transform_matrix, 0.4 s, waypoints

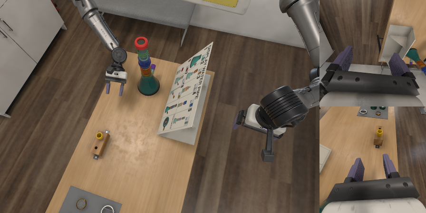R 512 -299 146, 88 17 -45, 28 -94 20, 50. L 561 276 388, 0 0 -100, 0 -100 0, 94. Base. Camera 828 97 991, -35 -18 -92, -37 93 -4
right matrix: 0.388 0.281 0.878 0.512 0.298 -0.940 0.169 -0.299 0.872 0.196 -0.448 0.146; gripper: 0.050
left matrix: 1.000 0.000 0.000 0.561 0.000 -1.000 0.001 0.276 0.000 -0.001 -1.000 0.388; gripper: 0.094
base: 0.000 0.000 0.000

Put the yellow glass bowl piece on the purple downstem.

right matrix: 0.619 -0.078 0.782 0.650 -0.007 -0.996 -0.093 -0.295 0.785 0.052 -0.617 0.125
left matrix: 1.000 0.000 0.000 0.561 0.000 -1.000 0.000 0.277 0.000 0.000 -1.000 0.388
